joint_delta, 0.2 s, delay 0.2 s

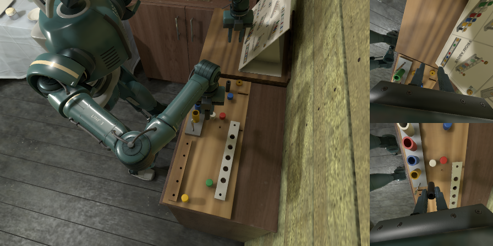R joints 86 29 -85 98 -94 93 -29, 459 -92 162, 1 0 -100, 99 12 1, 19. L joints 93 49 -91 91 -88 91 -37, 505 268 181, 0 0 -100, 98 20 0, 32. Torso joints 399. Base. Camera 543 -554 917, -18 46 -87, 97 24 -7

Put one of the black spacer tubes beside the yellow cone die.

R517573525636539532566481 B500500500
